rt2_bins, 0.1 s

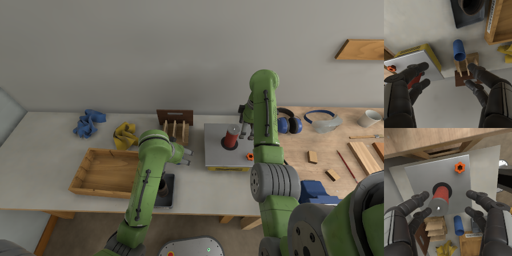R 527 -296 172, 1 0 -100, -95 30 -1, 68, tips 19 -42 146, 18 42 146, -18 42 146, -18 -42 147. L 447 5 167, 39 -21 -90, 46 89 0, 72, tips 19 44 146, 18 -44 146, -18 -44 146, -18 44 146. Base. Camera 107 -10 788, 59 -8 -80, -13 -99 0

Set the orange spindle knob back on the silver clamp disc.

0 114 118 123 128 128 127 117 128 128 128 128 128 128 128 128 128 128 128 128 128 128 128 128 128 128 109 128 128 128 128 128 128 128 128 128 128 128 128 128 128 128
